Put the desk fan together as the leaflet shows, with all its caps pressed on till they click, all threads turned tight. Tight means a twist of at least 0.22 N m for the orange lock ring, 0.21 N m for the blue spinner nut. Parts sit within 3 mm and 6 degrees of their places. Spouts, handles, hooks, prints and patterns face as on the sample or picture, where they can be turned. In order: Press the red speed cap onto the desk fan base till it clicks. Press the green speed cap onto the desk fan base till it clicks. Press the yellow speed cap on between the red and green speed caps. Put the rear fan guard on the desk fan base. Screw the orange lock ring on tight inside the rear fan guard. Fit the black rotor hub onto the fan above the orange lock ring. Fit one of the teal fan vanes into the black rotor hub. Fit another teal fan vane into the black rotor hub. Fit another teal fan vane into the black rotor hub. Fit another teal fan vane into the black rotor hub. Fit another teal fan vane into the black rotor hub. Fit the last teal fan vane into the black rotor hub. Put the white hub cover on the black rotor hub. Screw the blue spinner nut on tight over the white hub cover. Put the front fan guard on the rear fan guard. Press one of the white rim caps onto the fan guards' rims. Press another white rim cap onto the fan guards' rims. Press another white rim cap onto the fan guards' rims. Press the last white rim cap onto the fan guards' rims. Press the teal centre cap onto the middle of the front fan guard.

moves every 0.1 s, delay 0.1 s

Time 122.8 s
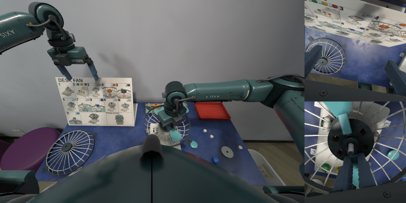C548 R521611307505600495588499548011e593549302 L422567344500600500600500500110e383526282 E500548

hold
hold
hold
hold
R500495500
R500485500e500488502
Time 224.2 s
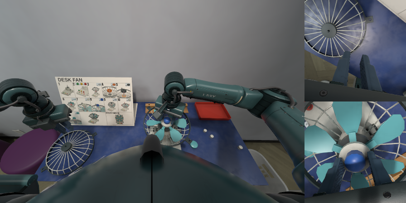C548 R518605313500600500406500533042e591559301 L410600299500600500594500534019e366538239 E500548

R500500500499443500500
R500500500500443501500
R500500500500443501500
R500499500500443500500
R500500500500443500500
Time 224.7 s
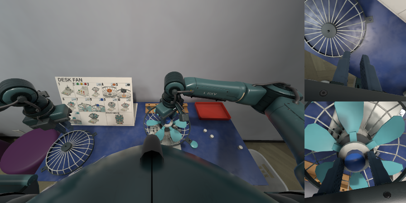C548 R518605313500600500427500432042e592555302 L410600299500600500594500534019e366538239 E500548

R500500500500443501500
R501500500500443501500
R500500500500443500500
R499500501500443500500e501490502
R500500500500443500500
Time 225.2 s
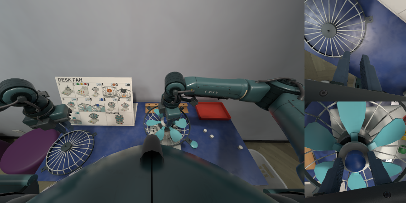C548 R518605313500600501526500404042e592552302 L410600299500600500594500534019e366538239 E500548

R501500500500443500500
R500500500500442500500
R500500500500443500500
R500500500499443500500
R500500500499443500500
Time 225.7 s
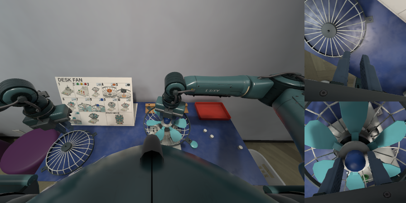C548 R518605313500600501598500479042e592548303 L410600299500600500594500534019e366538239 E500548

R499500500500443501500
R500500500500443501500
R500500500500446500500
R500500500500465500500
R500500500500486500500
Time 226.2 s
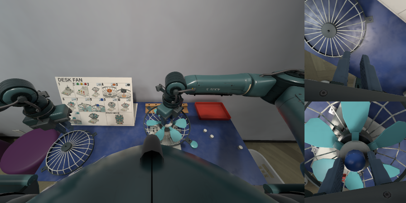C548 R518605313499600500565500576042e593546303 L410600299500600500594500534019e366538239 E500548

hold
hold
R500500500500501500460
R500500500500501500460
R500500500500500500460
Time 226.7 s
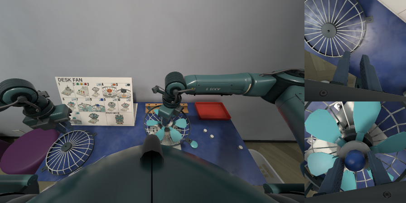C548 R518605313499600500556500583037e593545303 L410600299500600500594500534019e366538239 E500548

R500500500500500500467
R500500500500503500500
R500500500500522500500
R500500500500544500500
R500500500500555499500
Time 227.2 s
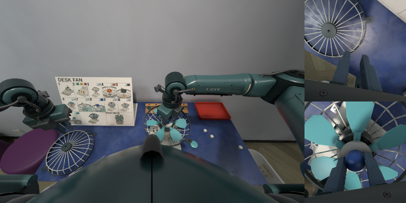C548 R518605313499600500574501568031e593546303 L410600299500600500594500534019e366538239 E500548

R500500500500557499500e500502500
R500500500500557499500
R500500500500557499500
R500500500500557499500
R500500500500557499500
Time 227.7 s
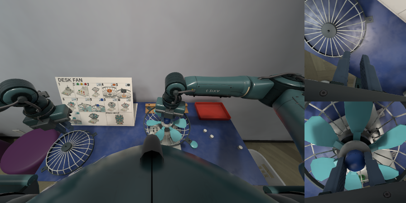C548 R518605313499600501594501467031e593548303 L410600299500600500594500534019e366538239 E500548

R500500500500557499500
R500500500499557499500
R500500500499557499500
R500500500499557499500e497502501
R500500500499557499500
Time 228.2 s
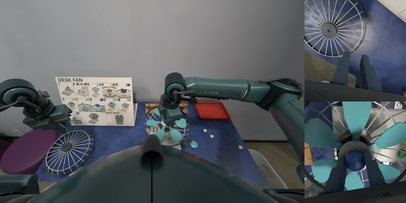C548 R518605313500600501514501401031e592552302 L410600299500600500594500534019e366538239 E500548

R500500500499557499500
R500500500499557500500
R500500500499557500500
R500500500499557500500
R500500500499557500500
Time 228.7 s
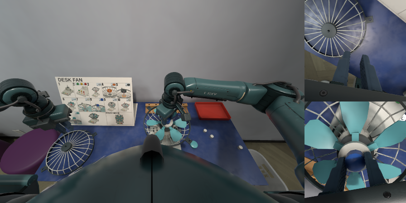C548 R518605313501600500419501441031e592555302 L410600299500600500594500534019e366538239 E500548

R500500500500557500500
R500500500500556500500
R500500500500545500500
R500500500500532500500
R500500500500521500500
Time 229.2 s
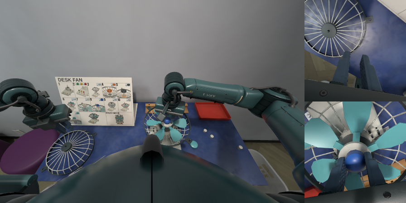C548 R518605313500600500405500532031e591559301 L410600299500600500594500534019e366538239 E500548

R500500500500513500500
R500500500500507500500
hold
hold
R500500500500501500516 L493508497500500500540
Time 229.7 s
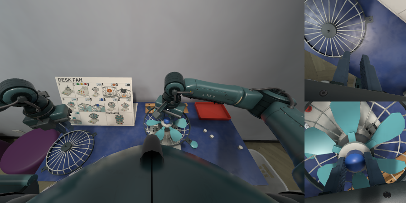C548 R518605313500600500412500547031e591560301 L410600299500600500594500534019e366538239 E500548

L485518495500500500540
L476528492500500500540
R500498500 L471534490500500500533
R500488500 L472533490
R501477500500498500500 L475528492
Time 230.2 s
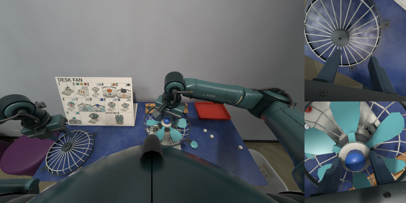C548 R518604313500600499412500547047e591560301 L399614295500600500594500534052e366539232 E500548

R505470500500491500500e505473505 L481521494
R511467500500483500500e512468502 L488514496
R519473499500471500500e519477495 L494506498
R526481498500460500500
R529488499499454500500 L501500500
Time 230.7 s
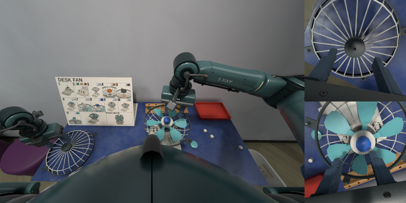C548 R524589313500600500401500514047e596548301 L391622293500600500594500534062e366538228 E500548

R530492499499452500500
R531496499500451500500
R531498499500451500500
R531499498500451500500
R530500498500451500500
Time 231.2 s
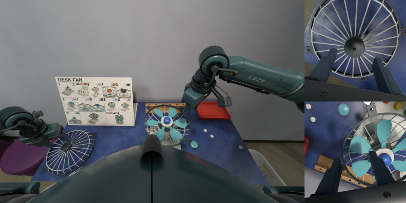C548 R541586312500600500429500430047e610545291 L392622293500600500594500534062e366538229 E500548

R530502498500451500500
R531502499499451500500
R531502499499451500500
R530503499500451500500
R530504498500451500500e516494473
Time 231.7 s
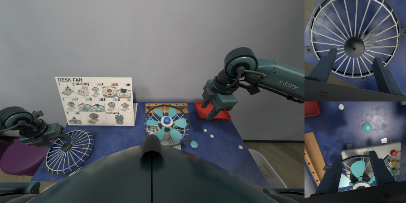C548 R558586312500600500514500401047e622545277 L392622293500600500594500534062e366538228 E500548

R530503498500452500500
R527503499500457500500
R522503500500464500500
R516502500500473500500
R511501499500482500500
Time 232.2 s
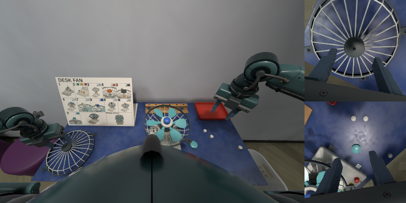C548 R573589311500600500580500440047e630543263 L392623293500600500594500534062e366539229 E500548

R505500499500491500500
R502500500
hold
hold
L499508500
L498517500
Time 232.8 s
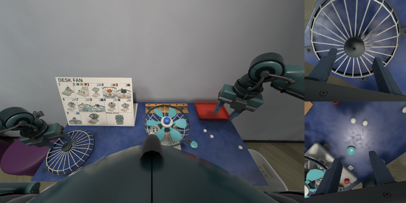C548 R575589311500600500587500450047e631542261 L392623293500600500594500534062e366539229 E500548

L499521500
L500521500
L499518500
L500513500500500499500
L500507500
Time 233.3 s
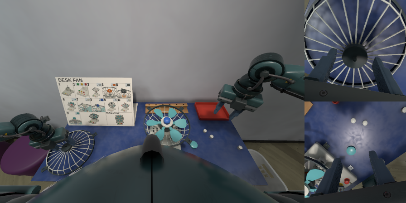C548 R575589311500600500587500450047e631542261 L391633293500600500594500534062e366539234 E500548

hold
hold
hold
L500500500500500500460
L500500500500500500460
L500500500500500500460
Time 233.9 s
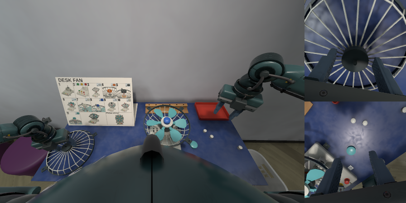C548 R575589311500600500587500450047e631542261 L391635293500600500594500534058e366539235 E500548

L500500500500500500460
L500500500500500500460
L500500500500500500490
L501492500500500500490
L503479501500500500490
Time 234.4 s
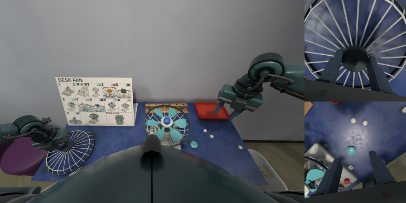C548 R575589311500600500587500450047e631542261 L391634293500600500594500534042e366539235 E500548

L513467503e501500489
R500500500 L529459505e500502498
L543458508
L552462509
L555467509
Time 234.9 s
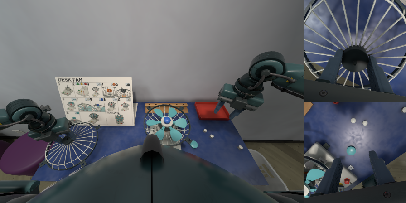C548 R575588311500600500587500450047e631542261 L406614295500600500594500534042e366539234 E500548

L556469509500500500500e506494549
Re500499500 L558471510e512490557
L559473510e520487562
L559474510
L560475510
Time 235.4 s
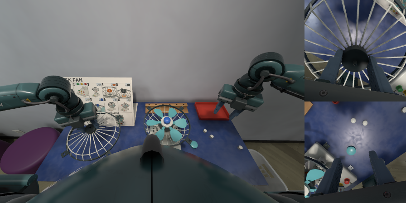C548 R575589311500600500587500450047e631542261 L438598301500600500594500534042e371535262 E500548

L561478510
L561479510e546483553
L562481511e553483548
L563483511e557486542
L564485510e561490536
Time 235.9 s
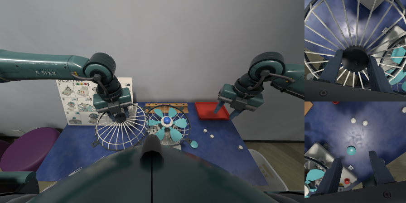C548 R575588311500600500587500450047e631542261 L472586306500600499594500534042e395526294 E500548

L564488510e562492529
L564493510e562494522
L564497511501500500500
L558504510
L547514508
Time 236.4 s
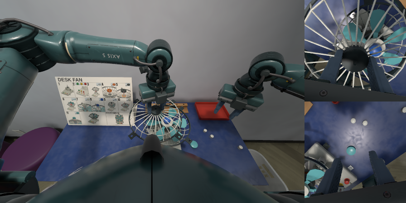C548 R575588311500600500587500450047e631542261 L507581312499600499594501534042e430522309 E500548

L530521505
L513522503
L502517502
hold
hold
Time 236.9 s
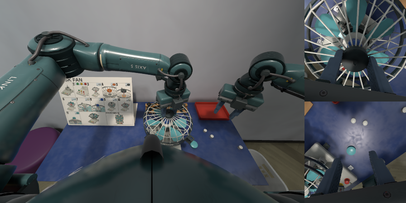C548 R575588311500600500587500450047e631542261 L518590313500600500594500534042e444527311 E500548

hold
hold
L499502500500500499500
L500503500
L500504500
L500505501
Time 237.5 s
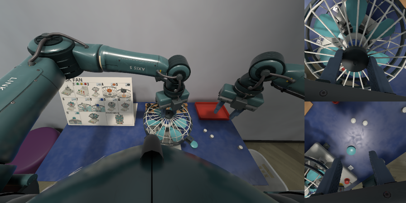C548 R575588311500600500587500450047e631542261 L518591314501600500594499534042e444528311 E500548

L500505500
L500505500
L500505500
L500505500
L500505500
